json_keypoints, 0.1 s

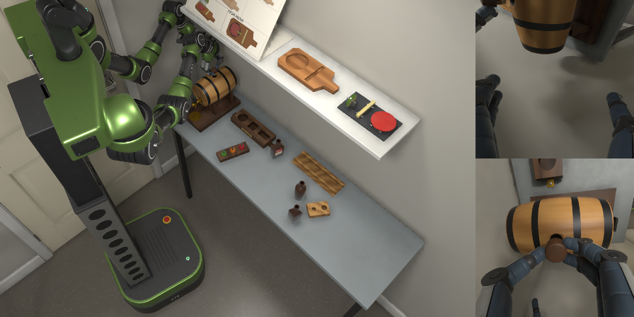R 597 294 251, 9 2 -100, -97 -22 -9, 19, tips 0 -18 144, 12 18 145, -12 16 144. L 645 464 240, 51 -58 -63, -14 67 -73, 126, tips 0 79 143, 12 -78 144, -12 -78 145. Base. Camera -3 -942 1617, 28 47 -84, 86 -51 0
{"right": {"points": [586.8, 291.7, 370.7, 616.2, 298.6, 253.0, 578.7, 290.3, 249.5], "thumb": [0.0, -18.4, 143.8], "index": [11.5, 18.3, 145.1], "middle": [-11.5, 16.2, 144.2]}, "left": {"points": [583.7, 533.6, 315.9, 634.8, 512.9, 186.6, 655.1, 414.8, 292.9], "thumb": [0.0, 79.4, 142.9], "index": [11.5, -78.0, 144.3], "middle": [-11.5, -78.2, 144.8]}, "base": [0.0, 0.0, 0.000]}

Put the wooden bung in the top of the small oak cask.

{"right": {"points": [586.4, 291.8, 365.0, 608.6, 297.3, 246.6, 585.7, 292.2, 244.5], "thumb": [0.0, -5.1, 138.8], "index": [11.5, 3.1, 139.3], "middle": [-11.5, 5.4, 139.6]}, "left": {"points": [583.8, 533.7, 315.8, 634.9, 513.1, 186.6, 655.2, 414.9, 292.8], "index": [11.5, -78.6, 144.5], "middle": [-11.5, -78.1, 144.9]}, "base": [0.0, 0.2, 0.000]}
